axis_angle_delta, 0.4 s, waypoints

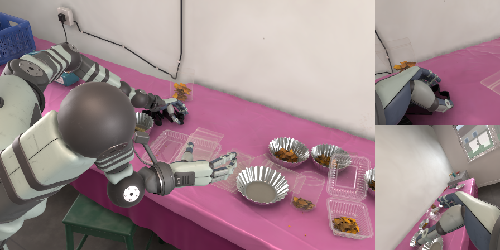R 486 -83 349, 62 78 -13, 79 -62 5, 81, tips 13 -10 103, 18 89 104, 3 90 105, -11 90 102. L 544 516 27, 56 -29 -78, -63 -76 -17, 46, tips 13 -7 105, 17 -68 106, 4 -64 105, -10 -65 102. Camera 308 -646 843, 18 79 -59, 98 -21 1

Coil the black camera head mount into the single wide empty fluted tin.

right position: 0.0 0.0 0.0; rotation: 0.69 -0.71 -0.17 0.1
left position: 0.0 0.0 0.0; gripper: 3.3; thumb: 0.0 -0.6 0.0; index: 0.0 0.9 0.0; middle: 0.0 0.8 0.0; ring: 0.0 0.8 0.0
